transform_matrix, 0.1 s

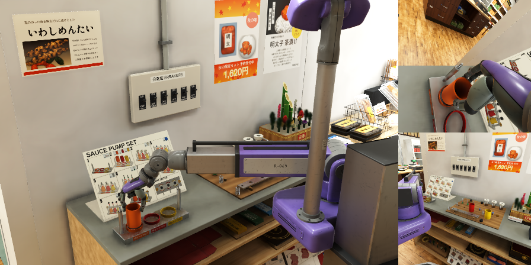R 371 675 114, 0 -1 -100, 50 87 -1, 48, tips 16 14 122, 24 78 123, 5 76 123, -8 28 64, -17 31 56. Base. Camera -939 933 925, 86 -35 -36, -38 -92 0
matrix: -0.867 0.498 0.000 0.371 0.498 0.867 -0.006 0.675 -0.003 -0.005 -1.000 0.114; gripper: 0.048; thumb: 0.016 0.014 0.122; index: 0.024 0.078 0.123; middle: 0.005 0.076 0.123; ring: -0.008 0.028 0.064; little: -0.017 0.031 0.056
base: 0.000 0.000 0.000

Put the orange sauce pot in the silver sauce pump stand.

matrix: -0.867 0.498 0.000 0.371 0.498 0.867 -0.006 0.676 -0.003 -0.005 -1.000 0.111; gripper: 0.033; thumb: 0.017 0.042 0.114; index: 0.023 0.061 0.121; middle: 0.006 0.061 0.118; ring: -0.008 0.028 0.063; little: -0.016 0.031 0.057
